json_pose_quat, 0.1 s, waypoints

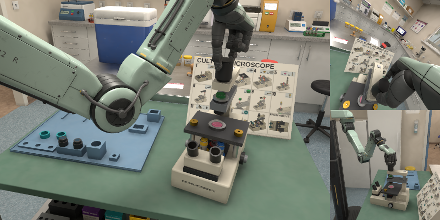R 470 -547 361, 4 -2 -100, 71 -71 4, 26, tips 20 25 149, 19 85 150, 8 54 76, -14 52 67. Camera -233 -367 561, 89 -2 -45, -1 -100 3
{"arm": {"position": [0.470, -0.547, 0.361], "rotation": [0.017, 0.924, 0.383, 0.013], "gripper": 0.026, "thumb": [0.020, 0.025, 0.149], "index": [0.019, 0.085, 0.150], "middle": [0.008, 0.054, 0.076], "ring": [-0.014, 0.052, 0.067]}}

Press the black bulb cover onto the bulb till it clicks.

{"arm": {"position": [0.470, -0.547, 0.354], "rotation": [0.016, 0.924, 0.383, 0.015], "gripper": 0.011, "thumb": [0.021, 0.041, 0.145], "index": [0.022, 0.071, 0.147]}}
